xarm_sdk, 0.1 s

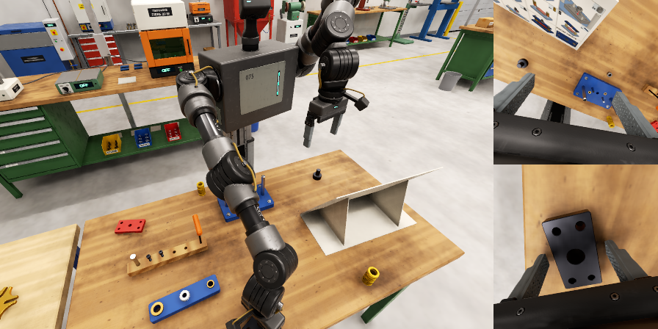R 662 -400 870, 0 0 -100, -98 -17 0, 80. L 456 -24 1241, 0 0 -100, 0 -100 0, 110. Base. Camera 811 -539 1624, -63 43 -64, 57 82 -1
right.set_servo_cartesian([662.5, -399.7, 870.2, -179.9, 0.1, -80.0])
right.set_gripper_position(618)
left.set_servo_cartesian([456.4, -24.3, 1240.8, -180.0, 0.0, 0.0])
left.set_gripper_position(850)
base.move(0.0, 0.0, 0.0)

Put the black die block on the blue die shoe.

right.set_servo_cartesian([662.5, -399.4, 870.4, -179.9, 0.1, -80.0])
right.set_gripper_position(309)
left.set_servo_cartesian([456.4, -24.1, 1240.7, -180.0, 0.0, 0.0])
base.move(-0.1, 0.0, 0.0)
